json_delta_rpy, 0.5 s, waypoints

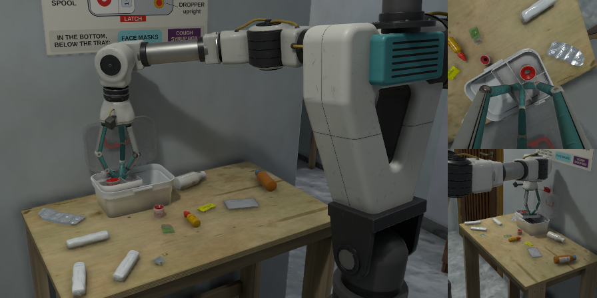R 638 189 83, 4 -1 -100, 88 47 3, 0, tips 0 -7 199, 6 4 199, -5 2 199. Base. Camera -397 578 558, 78 -53 -35, -55 -83 3

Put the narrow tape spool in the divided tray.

{"arm": {"position": {"x": -0.8, "y": -0.5, "z": 8.0}, "rotation": {"roll": -0.2, "pitch": -5.0, "yaw": 0.4}, "thumb": {"thumb_x": 0.0, "thumb_y": 7.0, "thumb_z": -2.3}, "index": {"index_x": -10.3, "index_y": -5.6, "index_z": -4.3}, "middle": {"middle_x": 10.6, "middle_y": -4.8, "middle_z": -4.4}}, "base": {"forward": 0.0, "left": 0.1, "turn_left": 0.0}}
